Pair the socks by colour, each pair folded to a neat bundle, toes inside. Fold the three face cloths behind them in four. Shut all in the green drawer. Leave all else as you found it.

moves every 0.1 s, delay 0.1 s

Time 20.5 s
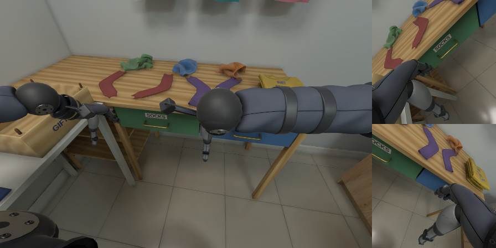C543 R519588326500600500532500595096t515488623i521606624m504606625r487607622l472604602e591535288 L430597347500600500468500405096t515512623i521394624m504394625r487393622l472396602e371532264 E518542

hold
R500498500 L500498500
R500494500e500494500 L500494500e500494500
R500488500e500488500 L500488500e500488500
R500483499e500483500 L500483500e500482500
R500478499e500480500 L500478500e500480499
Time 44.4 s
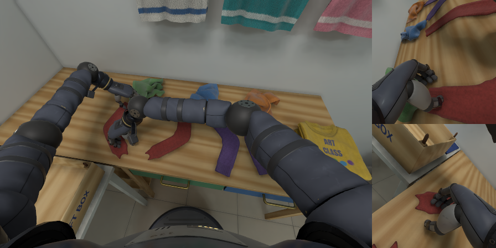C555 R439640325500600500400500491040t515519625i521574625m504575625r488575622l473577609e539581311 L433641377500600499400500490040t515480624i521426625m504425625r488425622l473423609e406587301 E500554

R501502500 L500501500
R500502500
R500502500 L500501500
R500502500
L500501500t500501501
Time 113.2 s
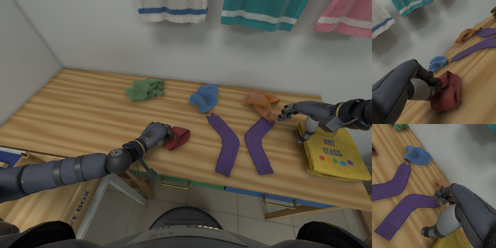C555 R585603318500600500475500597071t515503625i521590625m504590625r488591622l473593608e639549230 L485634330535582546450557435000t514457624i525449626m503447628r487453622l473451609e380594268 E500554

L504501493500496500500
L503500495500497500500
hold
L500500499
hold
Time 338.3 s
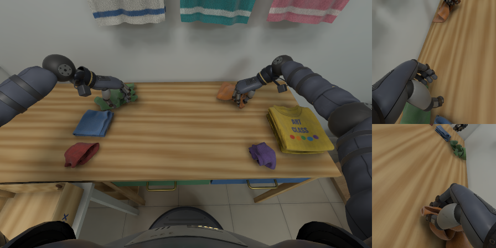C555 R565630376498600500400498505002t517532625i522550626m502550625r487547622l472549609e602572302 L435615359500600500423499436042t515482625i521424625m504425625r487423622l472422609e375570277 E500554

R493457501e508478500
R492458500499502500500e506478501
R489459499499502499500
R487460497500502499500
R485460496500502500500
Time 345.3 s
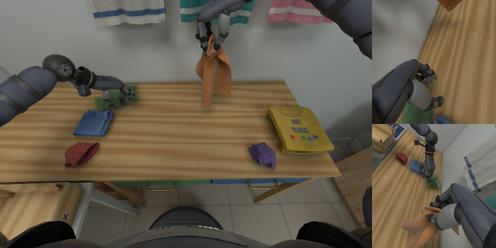C555 R517558354499600499403499525002t516532625i522550626m502550625r487547622l472549609e600538306 L435615359500600500423499436042t515482625i521424625m504425625r487423622l472422609e375570277 E500554

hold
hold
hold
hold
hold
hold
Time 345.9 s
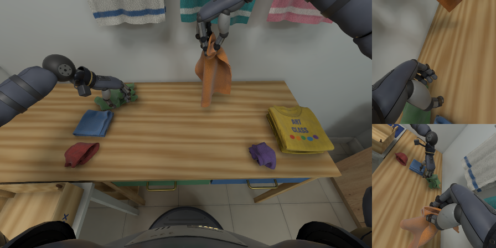C555 R517558354499600499403499525002t516532625i522550626m502550625r487547622l472549609e600538306 L435615359500600500423499436042t515482625i521424625m504425625r487423622l472422609e375570277 E500554

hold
R504505502
R508510505
R513516508500499499500
R516519511
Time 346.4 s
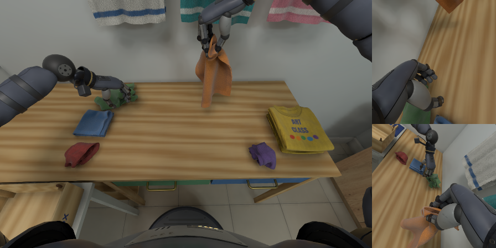C555 R520560356499600500403500525002t516532625i522550626m502550625r487547622l472549609e601540305 L435615359500600500423500436042t515482625i521424625m504425625r487423622l472422609e375570278 E500554

R518521512501498500500
R517522510
R513523507500498500500e507509496
R509525503
R500524497500499499500
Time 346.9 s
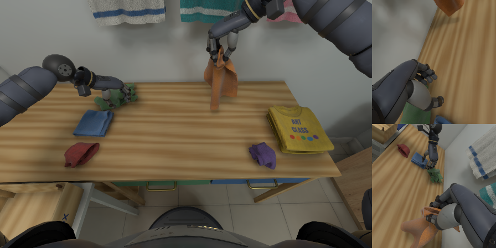C555 R528572361500600500402500521002t516532625i522550626m502550625r487547622l472549609e605546304 L435614359500600500423499436042t515482625i521424625m504425625r487423622l472422609e374570277 E500554

R491523490
R486520485
R484519484
R483517484
R482517484
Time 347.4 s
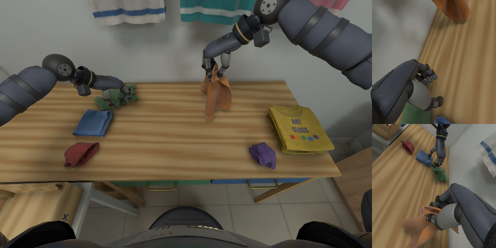C555 R522584355501600500402501521002t516532625i522550626m502550625r487547622l472549609e605551303 L435614359500600500423500436042t515482625i521424625m504425625r487423622l472422609e375569278 E500554

R482517483
R483518483
R484518484500501501500
R483518484
R483518484500501500500e497503502
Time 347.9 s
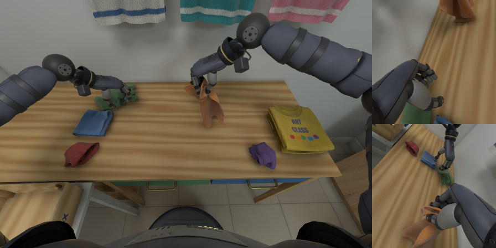C555 R513593346500600500402500522002t516532625i522550626m502550625r487547622l472549609e604555304 L435614359500600500423499436042t515482625i521424625m504425625r487423622l472422609e375569278 E500554

R483519484500501500500
R483518484500502500500 L500500500
R484519484
R484518485501501500500
R483519484500501500500
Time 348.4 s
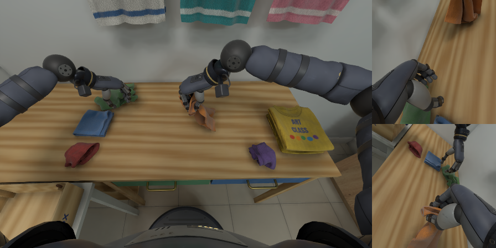C555 R504604338500600500403500524002t516532625i522550626m502550625r487547622l472549609e601558306 L435615359500600500423499436042t515482625i521424625m504425625r487423622l472422609e375570278 E500554

R483518484500502500500
R484518485500502500500
R484519485500502500500
R484519485500503500500
R484519485500503501500
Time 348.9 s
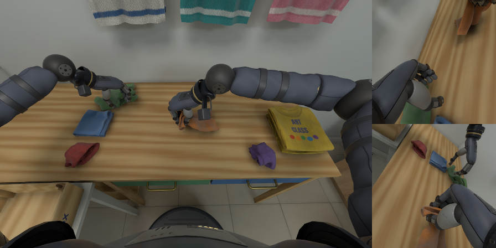C555 R495614330501600500404501527002t516532625i522550626m502550625r487547622l472549609e596564308 L435615359500600500423499436042t515482625i521424625m504425625r487423622l472422609e375570278 E500554

R484519485501503501500
R484520485501503500500e485510505
R484520485500503500500
R484520485500503500500
R485520485500503500500
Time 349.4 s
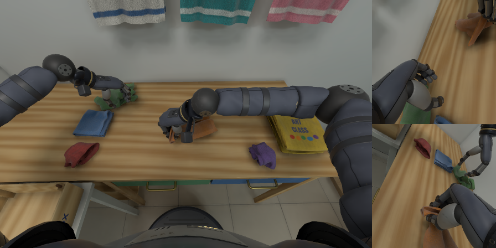C555 R486624322500600500405500532002t515532625i522550626m502550626r487547622l472549609e588570310 L435614359500600500423499436042t515482625i521424625m504425625r487423622l472422609e375570278 E500554

R486518487500503500500
R487516488500503500500
R490512490
R493508493500502500500
R496504497
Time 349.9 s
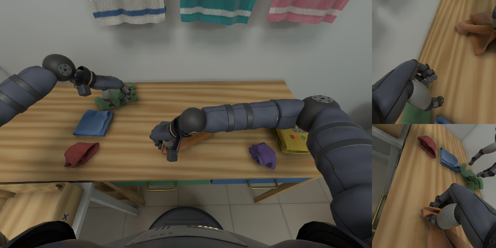C555 R480632316500600500407500536002t515532625i522550626m502550626r487547622l472549609e582578311 L435614359500600500423500436042t515482625i521424625m504425625r487423622l472422609e375570278 E500554

hold
hold
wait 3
R500501499t503529488i497485493m503493496r500502500l500502500
Rt501512495i498501499m502505499r500510501l498511501
R499501498t500492499i500521501m500520500r498527502l499523501
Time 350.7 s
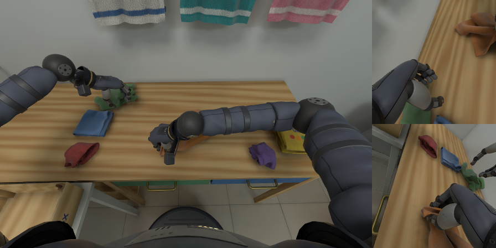C555 R479633315500600500407500537003t515533624i521552626m503552626r487551622l472552610e582578310 L435614359500600500423499436042t515482625i521424625m504425625r487423622l472422609e375570278 E500554

R498501498t500484500i500521500m501521500r499525500l500521500
R498502498t499480501i500518499m502516499r501516498l501514499
R499502498t500489501i500511499m501510500r502507498l501508499
R499502498t500497500i500505500m500505500l501506499
R498502498i500502500
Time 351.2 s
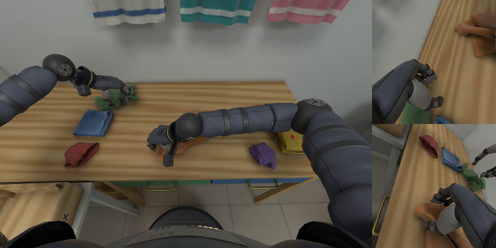C555 R478634314500600500407500537045t515516625i521576625m504576625r488577622l472577609e581579310 L435614359500600500423499436042t515482625i521424625m504425625r487423622l472422609e375570278 E500554

Rt500501500
R499501498
R499501499
R499501499
hold
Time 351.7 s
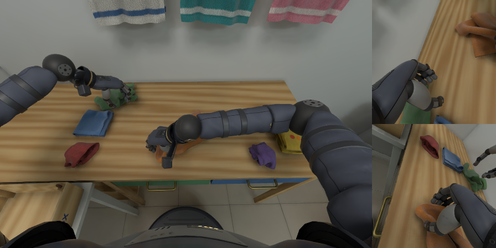C555 R477635314500600500407500537044t515517625i521576625m504577625r488577622l472578609e580580310 L435614359500600500423499436042t515482625i521424625m504425625r487423622l472422609e375570278 E500554

hold
R500489500500499500500
R501477500
R506466502
R512462505
R524467510500499500500e525474498
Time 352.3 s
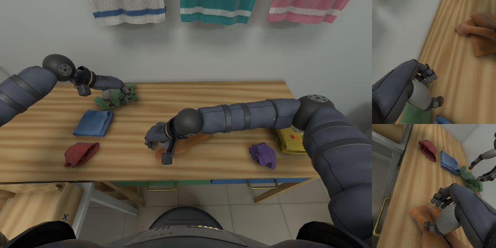C555 R479625314500600500407500536044t515517625i521576625m504577625r488577622l472578609e583573312 L435614359500600500423500436042t515482625i521424625m504425625r487423622l472422609e375570278 E500554

R535477514e535476492
R541484518500499500500
R542488518
R542489518500499500500
R542489518
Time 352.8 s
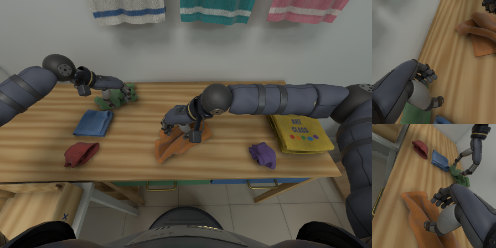C555 R498614322500600500406500535044t515517625i521576625m504577625r488577622l472578609e603563304 L435614359500600500423500436042t515482625i521424625m504425625r487423622l472422609e375570277 E500554

R542489519500499500500
R542491519
R542494519
R542497520500499500500e521494479
R541502521e519496480
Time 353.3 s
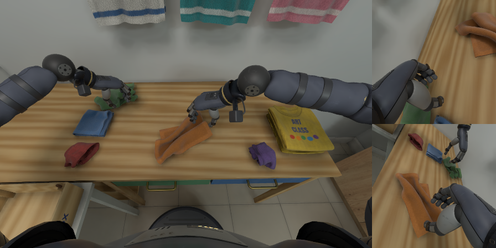C555 R520609332499600501406499534044t515517625i521576625m504577625r488577622l472578609e618560292 L435614359500600500423500436042t515482625i521424625m504425625r487423622l472422609e375569278 E500554

R541505522
R541508522
R541508522
R538507521
R533506518
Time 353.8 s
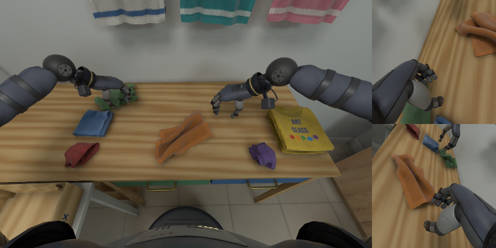C555 R542613344499600501406499533044t515517625i521576625m504577625r488577622l472578609e624561283 L435615359500600500423499436042t515482625i521424625m504425625r487423622l472422609e375570278 E500554

R525505515
R518504510
R510502505
hold
hold
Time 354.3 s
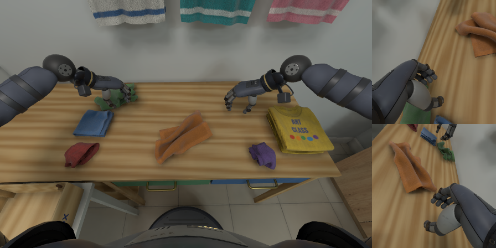C555 R553615349499600501406499533044t515517625i521576625m504577625r488577622l472578609e625562282 L435615359500600500423499436042t515482625i521424625m504425625r487423622l472422609e375570277 E500554

hold
hold
R494502503500497500500t500501500r500498500l500499500 L507502497500503500500
R487504505500493500500t500506499i500498500m500499500 L515504493500507499500
R480506508499490500500t500501500i499500500m501500500e485503519 L523506490500511499500
R476507510500487500500t500504500i500498500m500499500e480503524 L527507488501514499500
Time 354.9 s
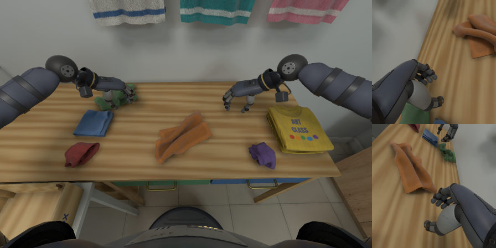C555 R549616351499600500404499527041t515520624i521575625m504576625r488576622l472578609e621563287 L439616357500600500419500441042t515482625i521424625m504425625r487423622l472422609e376571279 E500554

R474508511500486501500t500499500i500499500m500499500 L529508486501515499500
R473508511500486501500t500499500 L530508486500515499500
R473508511500486501500m500499500 L530508486500515499500
R474508511500486500500 L530508486500515499500
R474509511500486500500 L530508486500515499500
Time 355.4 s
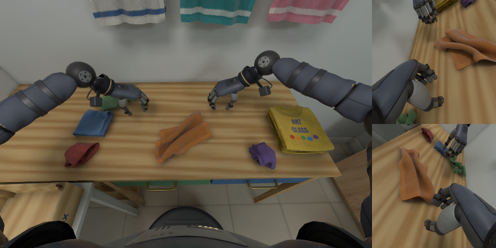C555 R535620357498600500400498501040t515519624i521574625m504575625r488575622l472578609e607567300 L455620350502600501406502465042t515482625i521424625m504425625r487423622l472422609e380576284 E500554

R473508511500486501500 L530508486500516499500
R473509510500486501500 L530509486500516499500
R475511510501487501500 L530511486500515499500
R478515509500488501500 L527515488500513499500e514509511
R481519508500489501500 L523519490500511499500e513509509
